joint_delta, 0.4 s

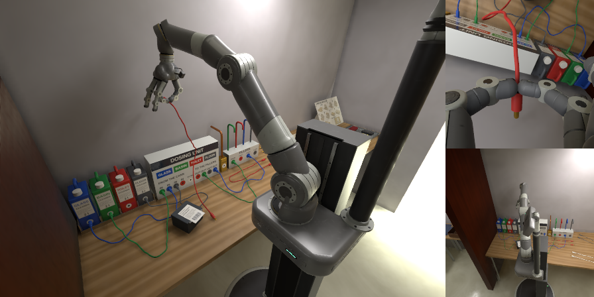R joints 80 33 -2 46 -34 118 -135, 189 -634 584, 9 -7 -99, 96 26 7, 0, tips 0 -15 158, 30 94 176, 0 7 161, -30 95 176. Torso joints 861. Base. Camera 529 266 841, -51 -71 -48, -81 59 -1

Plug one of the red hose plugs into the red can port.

R498502501496502499503500t500517488i500500500m500473479r500500500 B500500500
